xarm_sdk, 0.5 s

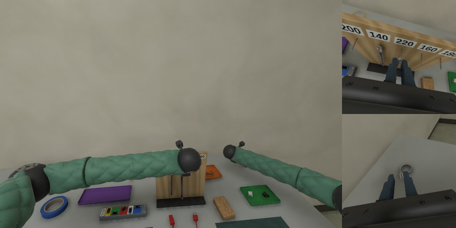R 985 -621 84, 47 -65 -60, -81 -59 0, 22. L 759 -167 238, 70 -6 -71, -7 -100 2, 11. Base. Camera 159 -20 727, 93 -14 -33, -15 -99 0
right.set_servo_cartesian([984.6, -621.2, 83.6, -180.0, -53.1, -53.8])
right.set_gripper_position(169)
left.set_servo_cartesian([759.0, -167.4, 237.8, 178.5, -44.6, -3.0])
left.set_gripper_position(86)
base.move(0.0, 0.0, 0.0)

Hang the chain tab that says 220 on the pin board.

right.set_servo_cartesian([984.5, -621.3, 83.8, -180.0, -53.1, -53.8])
left.set_servo_cartesian([773.7, -167.9, 237.2, 178.4, -44.7, -2.9])
left.set_gripper_position(3)
